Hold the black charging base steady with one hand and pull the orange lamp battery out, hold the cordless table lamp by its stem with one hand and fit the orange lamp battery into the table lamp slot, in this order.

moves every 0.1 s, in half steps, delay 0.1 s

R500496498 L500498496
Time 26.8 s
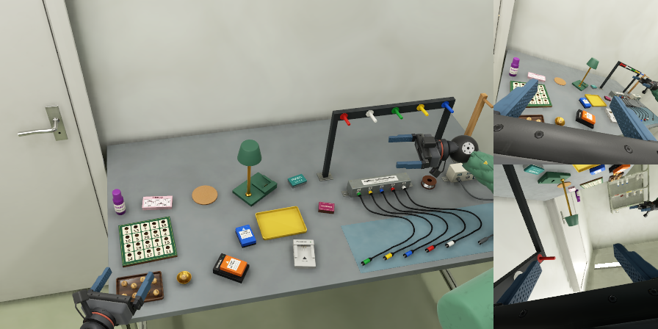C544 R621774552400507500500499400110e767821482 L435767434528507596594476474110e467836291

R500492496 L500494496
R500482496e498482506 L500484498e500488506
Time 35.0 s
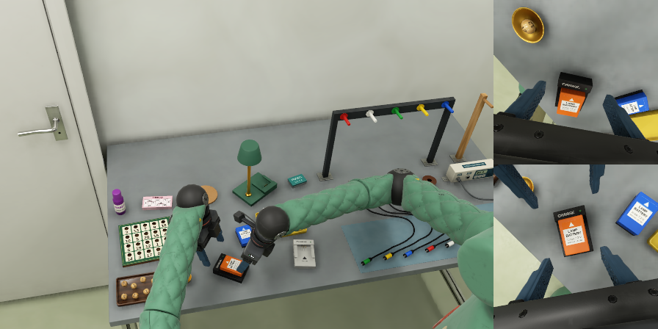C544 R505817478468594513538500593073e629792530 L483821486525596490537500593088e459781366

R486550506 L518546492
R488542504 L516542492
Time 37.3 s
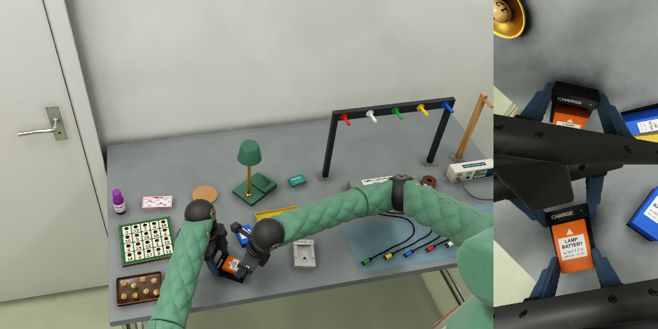C544 R505828478468594513538500593048e633797528 L487832485526596490538500593065e461786365

R540496483
R536498485
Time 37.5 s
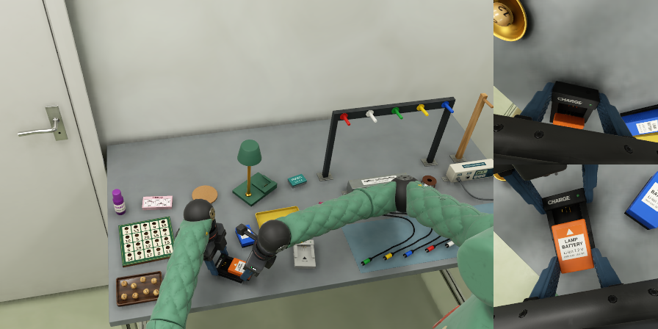C544 R508828476468594513538500593048e634797529 L486832485526596490538500593065e461786365

R528496489
R518490490
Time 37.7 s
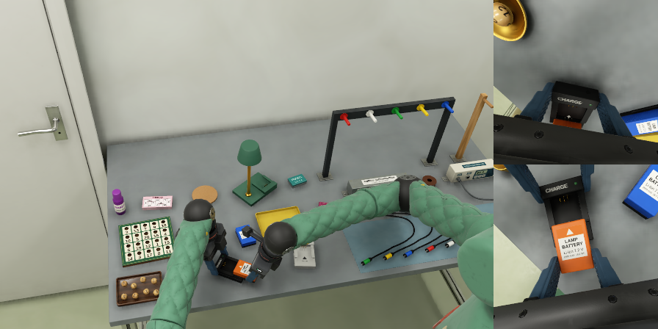C544 R512828475468594513538500593048e637797529 L487832485525596490537500593065e461786365

R510484494 L500496498500500500523
R506478496
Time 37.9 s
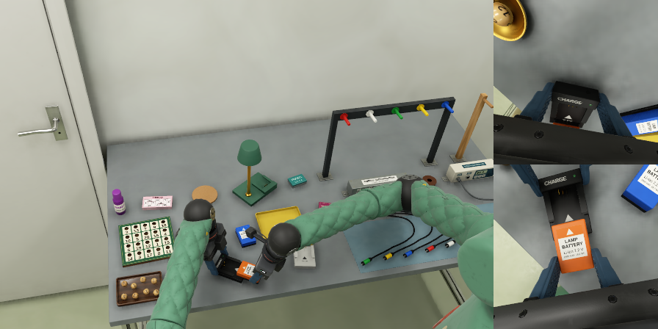C544 R514827474468594513538500593048e638797529 L487832485525596490537500593065e461786365

R504476498
R502482498
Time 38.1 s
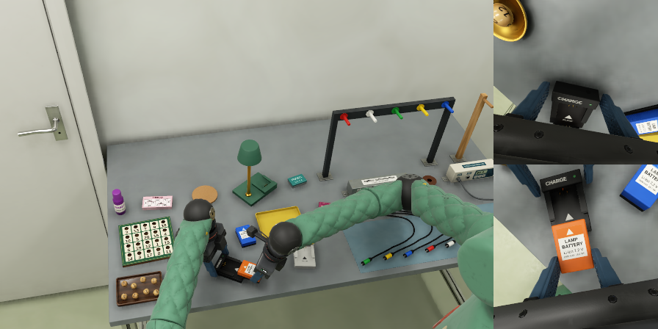C544 R515825474468594513538500593048e638796530 L486832485526596490537500593087e461786365

L502498498
hold
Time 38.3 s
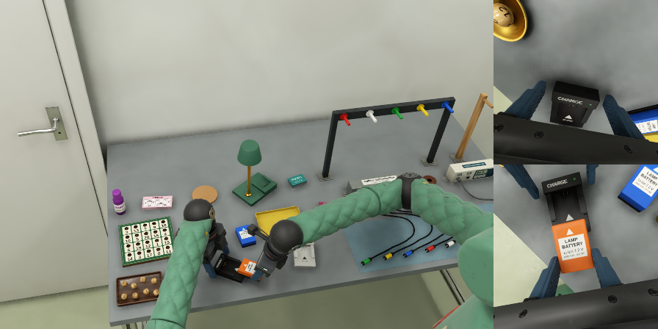C544 R515823474468594513538500593048e637795530 L486832485526596490537500593088e461786365

hold
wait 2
R504482504494514500500 L500490498
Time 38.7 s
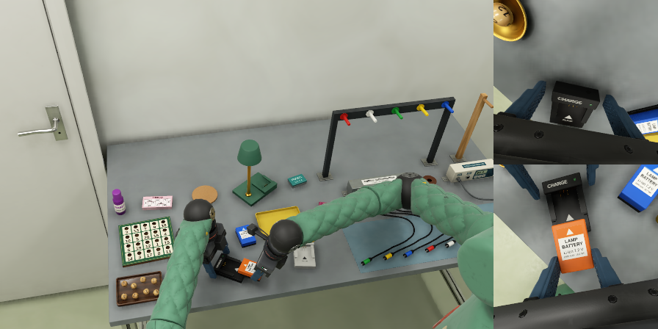C544 R515823474468594513538500593048e637795530 L486832485526596490537500593088e461786365

R510464510488530500500 L500484498502502500500
R516442518484536498500e498502498 L498470500508508502500
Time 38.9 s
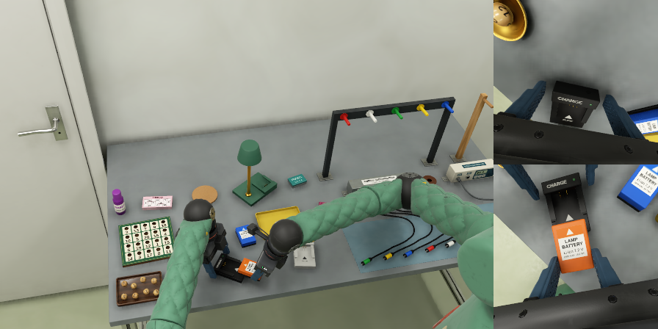C544 R515823474469594513541501591048e637795530 L486832485526596490537500593088e461786365

R520428524484536498500e500494502 L498460502516516502500
R519418528486536498500e498486506 L496450504522522504500
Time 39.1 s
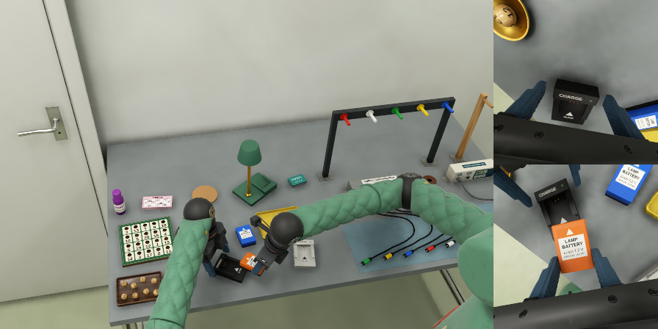C544 R516817476471595511553506585048e638795530 L486830485525596491540498592088e460785364

R521416528486538498500e496478510 L498448506524526504460
R521416528486538496500e498450526 L498446510526528504460
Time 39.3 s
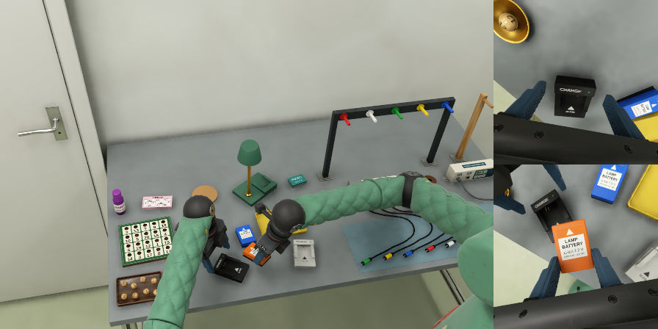C544 R518809479473596510563510577048e638794531 L486825486523597497547492588088e459783362

R519420530488536496500e503418540 L500448516526528502460
R517420536488536498500e511402544 L500452526526528502460
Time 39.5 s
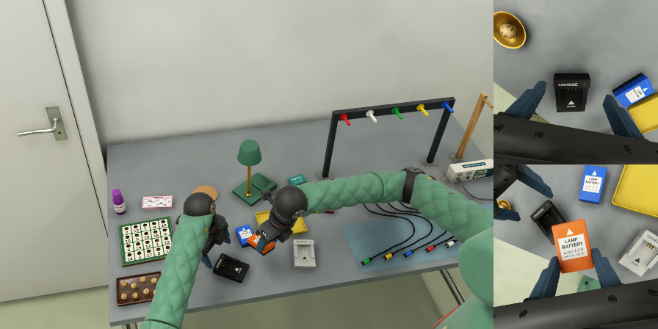C544 R521801482475597508574513566048e638789534 L485819487521598503556485582086e458781361

R517422540488536498500e517404540 L501460534526528504477
R515424544486538496500e515414532 L505468544528528505500
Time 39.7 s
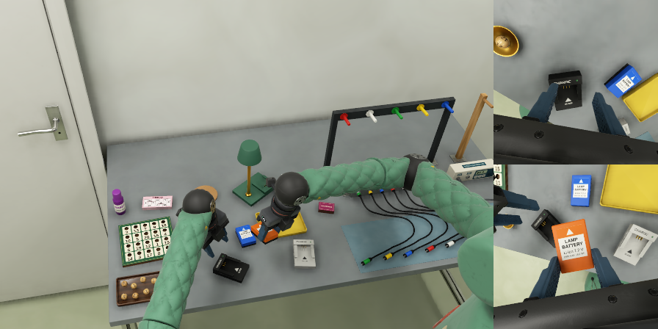C544 R522793486477597507582515556048e639779538 L485814490521597510564478574048e457780360

R513426548488538496500e512420524 L507478550526526504500
R511430554488538496500e514438518 L509490554526526504500
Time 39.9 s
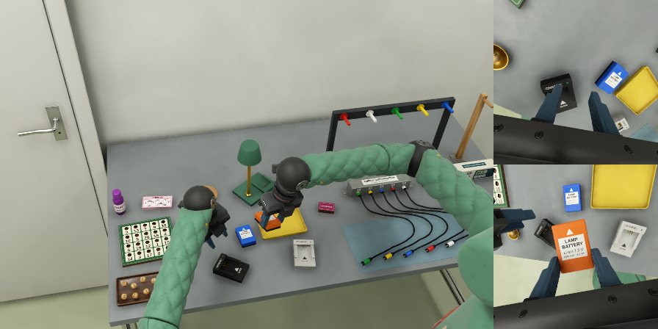C544 R524785491480598505589516543048e641769542 L485811494521596518572473564041e457779361

R509434556490536496500e514438516 L509496554528528505500
R507442562490536494500e514440514 L509500552528528505500
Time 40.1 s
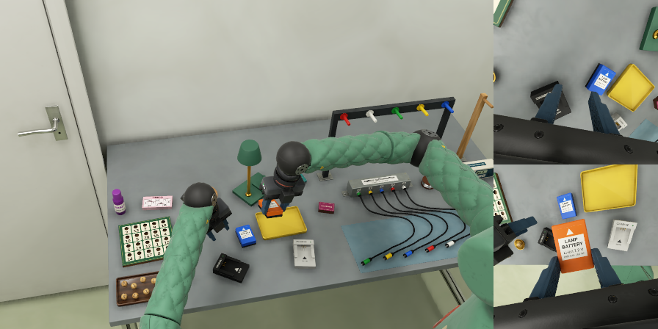C544 R525778497482598504594516529048e644761544 L486810500522595524578468554041e458780364

R503442566490538494500e508448510 L509498554528528505500
R501450568490538494500 L511500554526528504500
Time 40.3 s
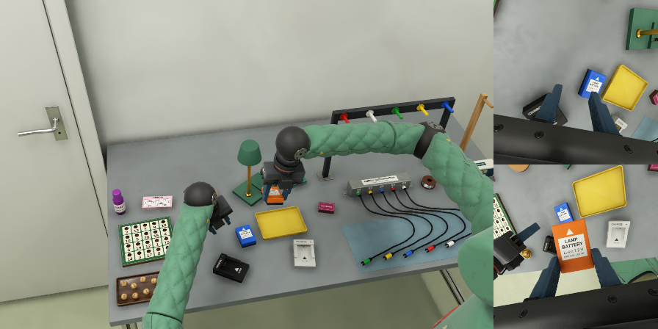C544 R526770505485599502598515512048e647752547 L487810507523592533585464539041e460782366

R499456574492538496500e506462506 L511502554526528504500
R497462576494538494500e508450508 L511500552528526505500
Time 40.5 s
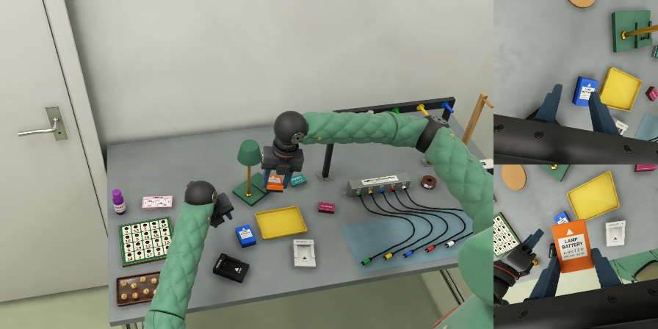C544 R526766513487599500599513498048e648748547 L489811514526589538589463527041e462784369

R495466578494538494500e496458504 L511498552528526503500
R491472578492538494500 L509498550528528503500
